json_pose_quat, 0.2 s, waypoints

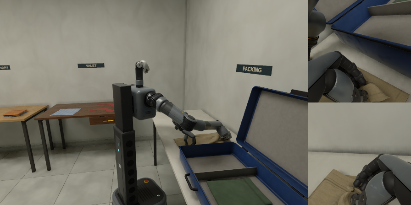R 637 -397 43, 23 70 -68, 95 -31 -1, 14, tips 17 31 123, 25 61 125, 6 61 124, -14 61 121. L 283 -369 44, -12 -11 -99, -69 72 0, 10, tips 17 -33 124, 25 -60 125, 6 -60 125, -14 -60 121. Base. Camera -606 -1299 723, 51 83 -25, 85 -53 -2
{"right": {"position": [0.637, -0.397, 0.043], "rotation": [0.238, -0.743, -0.535, -0.324], "gripper": 0.014, "thumb": [0.017, 0.031, 0.123], "index": [0.025, 0.061, 0.125], "middle": [0.006, 0.061, 0.124], "ring": [-0.014, 0.061, 0.121]}, "left": {"position": [0.283, -0.369, 0.044], "rotation": [0.076, 0.373, -0.924, 0.030], "gripper": 0.010, "thumb": [0.017, -0.033, 0.124], "index": [0.025, -0.060, 0.125], "middle": [0.006, -0.060, 0.125], "ring": [-0.014, -0.060, 0.121]}, "base": [0.000, 0.000, 0.000]}

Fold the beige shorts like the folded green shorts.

{"right": {"position": [0.637, -0.398, 0.044], "gripper": 0.018, "thumb": [0.017, 0.030, 0.123], "index": [0.025, 0.064, 0.125], "middle": [0.006, 0.064, 0.124], "ring": [-0.014, 0.064, 0.121]}, "left": {"gripper": 0.015, "thumb": [0.017, -0.031, 0.124], "index": [0.025, -0.063, 0.125], "middle": [0.006, -0.062, 0.125], "ring": [-0.014, -0.063, 0.121]}}
